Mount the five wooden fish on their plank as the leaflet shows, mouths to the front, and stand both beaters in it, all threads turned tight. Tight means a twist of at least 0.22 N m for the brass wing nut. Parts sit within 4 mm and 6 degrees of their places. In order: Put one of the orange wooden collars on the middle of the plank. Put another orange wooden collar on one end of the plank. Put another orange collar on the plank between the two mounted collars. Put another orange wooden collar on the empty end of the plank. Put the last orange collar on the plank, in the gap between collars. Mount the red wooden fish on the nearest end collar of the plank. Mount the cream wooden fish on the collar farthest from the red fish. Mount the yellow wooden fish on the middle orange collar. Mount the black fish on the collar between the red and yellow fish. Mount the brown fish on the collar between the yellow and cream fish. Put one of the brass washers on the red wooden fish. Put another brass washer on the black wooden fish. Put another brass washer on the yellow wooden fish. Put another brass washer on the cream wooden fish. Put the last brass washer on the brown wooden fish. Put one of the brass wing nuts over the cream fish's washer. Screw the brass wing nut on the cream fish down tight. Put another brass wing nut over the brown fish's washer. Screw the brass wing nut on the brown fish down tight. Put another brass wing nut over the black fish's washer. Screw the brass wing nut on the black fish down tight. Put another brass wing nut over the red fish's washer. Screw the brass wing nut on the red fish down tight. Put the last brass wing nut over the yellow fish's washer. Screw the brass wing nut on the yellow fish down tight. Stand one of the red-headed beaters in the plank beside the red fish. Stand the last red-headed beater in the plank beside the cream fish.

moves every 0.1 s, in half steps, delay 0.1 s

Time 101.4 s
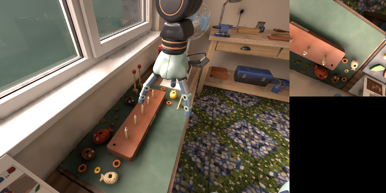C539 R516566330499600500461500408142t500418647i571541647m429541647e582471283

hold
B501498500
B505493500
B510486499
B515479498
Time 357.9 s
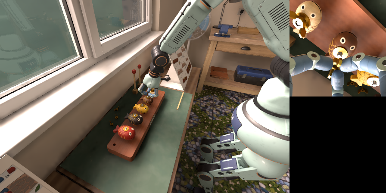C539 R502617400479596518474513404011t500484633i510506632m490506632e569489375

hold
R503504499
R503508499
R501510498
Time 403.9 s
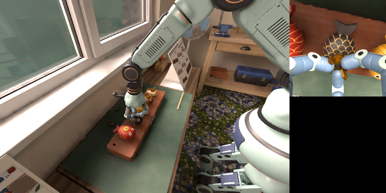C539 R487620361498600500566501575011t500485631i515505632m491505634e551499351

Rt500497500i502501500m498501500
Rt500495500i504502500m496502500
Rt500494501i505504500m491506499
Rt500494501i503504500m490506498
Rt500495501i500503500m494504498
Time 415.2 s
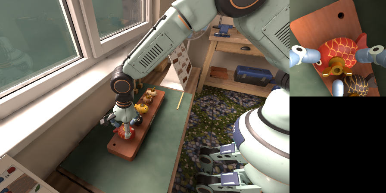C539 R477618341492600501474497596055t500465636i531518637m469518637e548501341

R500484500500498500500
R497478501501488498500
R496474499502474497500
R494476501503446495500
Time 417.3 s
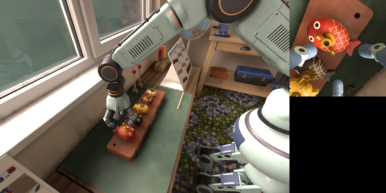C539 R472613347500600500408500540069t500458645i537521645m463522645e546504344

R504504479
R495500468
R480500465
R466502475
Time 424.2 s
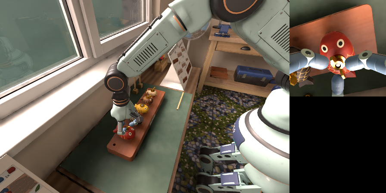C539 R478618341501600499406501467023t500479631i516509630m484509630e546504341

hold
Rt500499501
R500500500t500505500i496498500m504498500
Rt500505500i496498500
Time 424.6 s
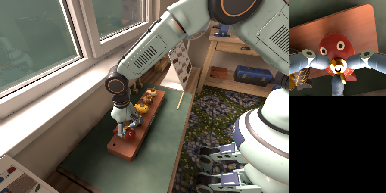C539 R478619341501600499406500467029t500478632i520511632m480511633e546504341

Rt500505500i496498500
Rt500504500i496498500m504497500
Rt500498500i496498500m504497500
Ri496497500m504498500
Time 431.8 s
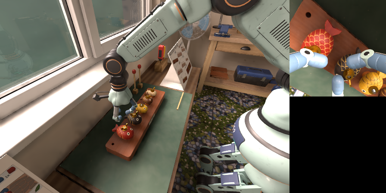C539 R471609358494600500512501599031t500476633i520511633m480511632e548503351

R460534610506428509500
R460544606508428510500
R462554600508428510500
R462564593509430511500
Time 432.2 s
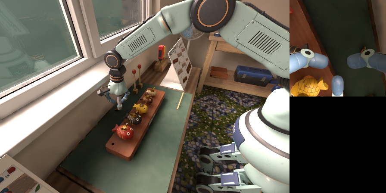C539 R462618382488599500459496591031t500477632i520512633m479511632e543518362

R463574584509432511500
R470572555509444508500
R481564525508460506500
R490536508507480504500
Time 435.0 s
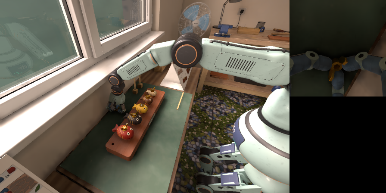C539 R454645397482598507419481556012t500483632i512507632m491505632e537543367

Ri492495495
R500502500i494495496m506497497
R500504500t500504498i497496498m503499499
R500506500
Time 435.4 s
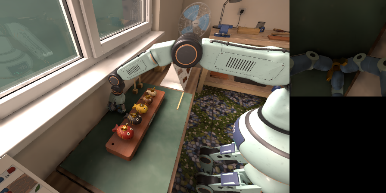C539 R454645397482598507420481556011t500483632i510507632m491505632e537543367

Rt500505497m504498497
Ri495495496m505497496
R500506500t500506497i494494496m506497496
hold
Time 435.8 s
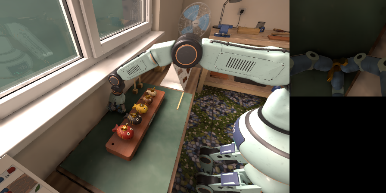C539 R454646397482598507419481556011t500483632i511507632m491505631e537543367

hold
R503482499502488497500i495494496
R507456497502472494500
R514432493501446491500
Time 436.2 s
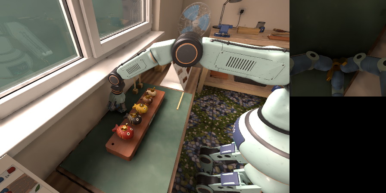C539 R455641397484598506414483548011t500483632i511507632m491505631e538539367

R527422489502424489500
R539424485501416488500
R552432480498414489500
R562442476497412491500
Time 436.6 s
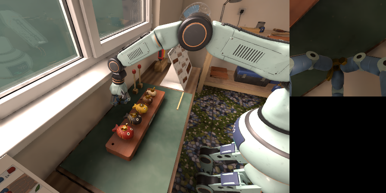C539 R463625393489599499401489489011t500483632i511507632m491505631e542523367

R570452475497412493500t500507495i495494496m505497497
R574460472494412494500
R578468470492410494500
R579478469491412496500
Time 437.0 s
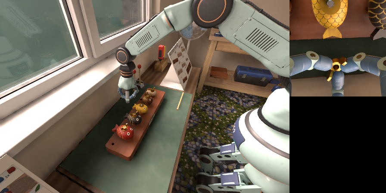C539 R479616387496600491429491430011t500483632i511506632m491505632e550507366

R579486469491416499500
R563498475491434499500
R542508485493456500500
R522508493496478499500
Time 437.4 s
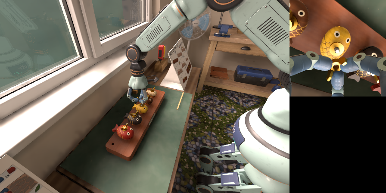C539 R493615381501599485471486405011t500483632i511506632m491505632e555500365

Ri497494497m503498499
Rt500506496i498495498m501499500
hold
Rm502499499
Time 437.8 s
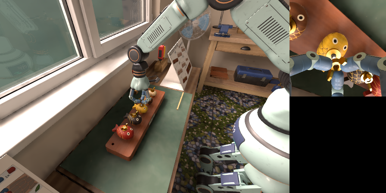C539 R493616381502599485474486404011t500483632i511506632m491505632e555499365

R500504500506500499500
R498508499510500499500
R498510499
R498512499
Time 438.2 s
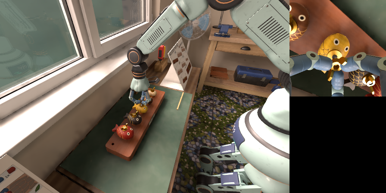C539 R493617381503599489474490404011t500483632i511506632m491505632e554500364

R500514500502500501500
R500512500
R500508500
R500506500500504500500
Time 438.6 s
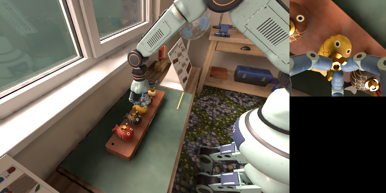C539 R493620381502599490474491404011t500483632i511506632m491505632e553501364

R500502500500526500500
R500500500500554500500
R499500502500582500500t500505496
R499500502500602500500i496496497m502497498
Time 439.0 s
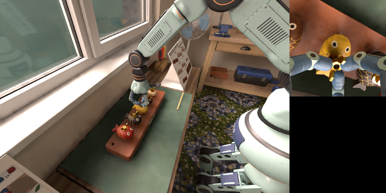C539 R493620381498599490440491421012t500483632i512506633m491506633e554500364

R501500503500608500500t500506496i495496497
R501500503500610500500t500507495i494495496m503496497
R502500501500610500500m504496497
R502500501500610500500i494495496
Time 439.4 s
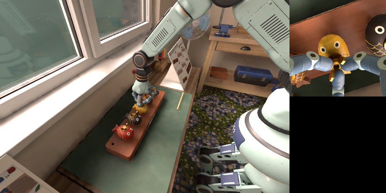C539 R493620382491599494401490491011t500483632i512506632m491506632e556497363

R502500501501606498500
R502500501501600498500
R502500501502582501500
R500500500502562501500
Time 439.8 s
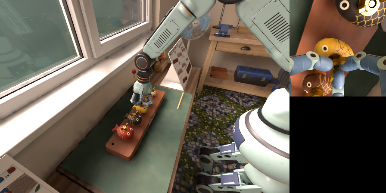C539 R493620383490599502420491559011t500483632i512505632m491506632e557495361

R500500500500534500500t500506496i495497497m502496498
Rt500505497i496498498m501497499
R499500502500502500500
hold
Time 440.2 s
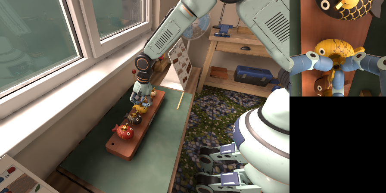C539 R493620383490599503430491571011t500483632i512506632m490506633e557495361

hold
Rt500504497i497498498
Rt500501499i499499499m500499499
Rt500499500i501501500m499501500
Rt500497500i503502500m497502500
Rt500495500i505503500m495503500
Rt500484502i516510500m483510500
Rt500482507i518511505m481511505
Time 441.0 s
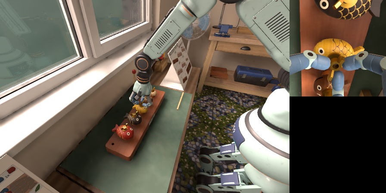C539 R493620383490599503430491571025t500476632i517509633m485509633e557495361

Rt500488505i514509505
hold
hold
hold
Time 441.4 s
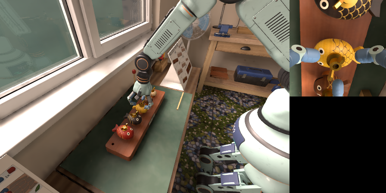C539 R493620383490599503430491571055t500464637i531518637m470518637e557495361

Rm499500500
R501498498
R501492498
R500486500
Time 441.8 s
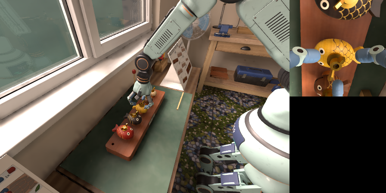C539 R493619383490599503430491571056t500464637i531518637m469518638e557495361

R497480501501494498500
R496476499501488496500
R494476498500478493500
R492480497498470492500
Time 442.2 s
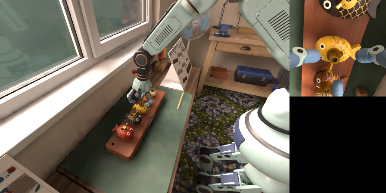C539 R493614382492600503423492564056t500464637i531518637m469518638e558493360

R492486497497466491500
R492490497498468489500
R494494498498476492500
R496498499499482494500
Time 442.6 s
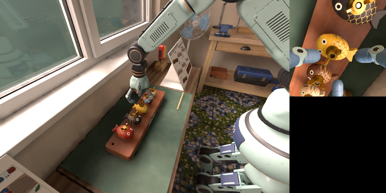C539 R491612382499600500410499545056t500464637i531518637m469518638e556495360

hold
R499500502500498500500
R500500500
hold
R498500499t500498503i505503507m495503507
R491500499t500493508i506504508m494504508
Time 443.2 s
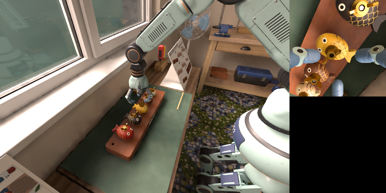C539 R491612382500600500409500541056t500464637i531518638m469518638e556496360

R483502496i505503507
R481508497
R479512498
R487516498
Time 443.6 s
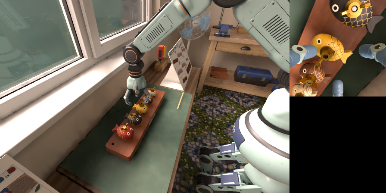C539 R487613381500600500409500541070t500457645i537522646m463522645e553499360

R493520500
R489512498
R479504496
R469500503
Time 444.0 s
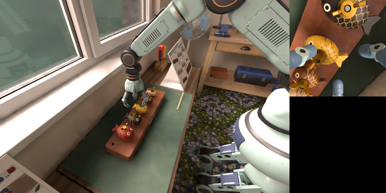C539 R485616381500600500409500541070t500457645i537522646m463522645e551502360

R466500518
R475502534
R488502543
R509502540t500503500
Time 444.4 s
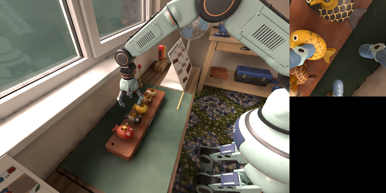C539 R479616385500600500409500541072t500455646i537522646m463522645e548508363

R527500535t500503500
R541500518
R543500500
R538500480t500498500
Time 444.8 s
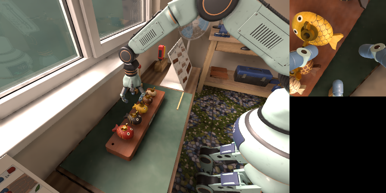C539 R485616391500600500409500541068t500460645i537522646m463522645e552503365

R528500466t500497500
R509500458t500496500
R489502459t500495501
R471500468
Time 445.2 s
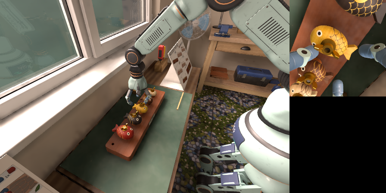C539 R489616384500600500409500541069t500458645i537522646m463522645e553500361

R459500482
R457502503
R461502522t500502499
R477502535t500503499
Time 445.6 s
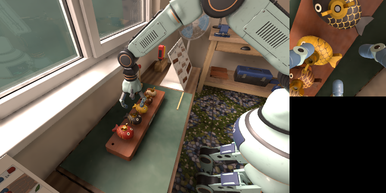C539 R481616382501600500409500541073t500453646i537522646m463522645e549506361

R494500542t500505499
R514500541t500506499
R530500534
R542500516t500502500
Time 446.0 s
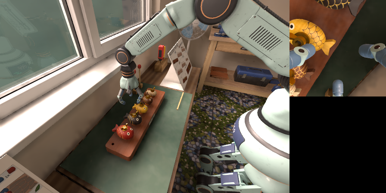C539 R481616390500600500409500541070t500458645i537522646m463522645e550506365

R545500497
R536502476
R523502462t500496501
R505500457t500495501
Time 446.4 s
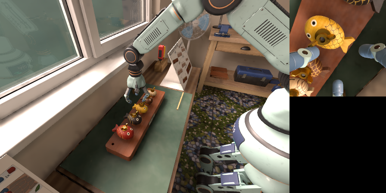C539 R489616388500600500409500541067t500462645i537522646m463522645e553500363

R486500459t500495501
R468500472t500496501
R457500488
R458502508t500501500
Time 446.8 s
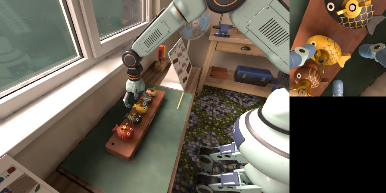C539 R485616381500600500409500541072t500454646i537522646m463522645e551503360

R464502524
R480502537t500504499
R497502544t500505499
R517500540t500506499
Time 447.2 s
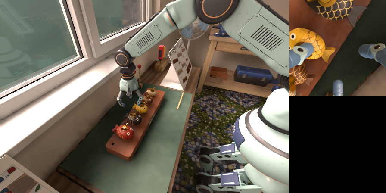C539 R479617386500600500409500541073t500454646i537522646m463522645e548508363

R533500529
R543500512
R543500493
R533500472
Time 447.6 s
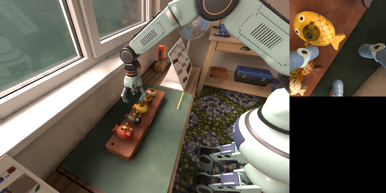C539 R486617391500600500409500541067t500461645i537522646m463522645e552503365

R519500460t500496501
R500500457
R482502462t500495501
R466502475t500496500
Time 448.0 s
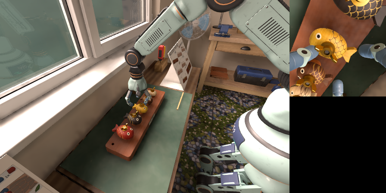C539 R488617383500600500409500541070t500458646i537522646m463522645e552501361

R455500492
R459500511
R467502528t500503500
R483502539t500504500
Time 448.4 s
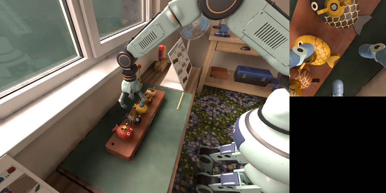C539 R480617383500600500409500541073t500452646i537522646m463522645e548507362

R502500544t500506499
R520500538t500506499
R534500528t500507495i495497493m505497493
R525490519t500508493i490494487m510494487
